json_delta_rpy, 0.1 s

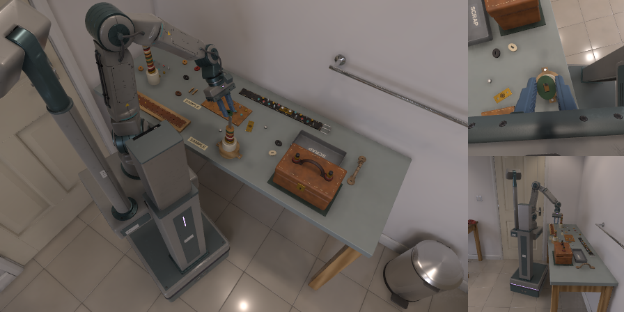R -39 -350 253, -51 -6 -86, -12 99 0, 27. Base. Camera -650 170 1118, 42 -38 -82, -64 -77 3

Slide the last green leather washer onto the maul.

{"arm": {"position": {"x": 0.3, "y": -0.6, "z": 3.7}, "grip": 0.15}}
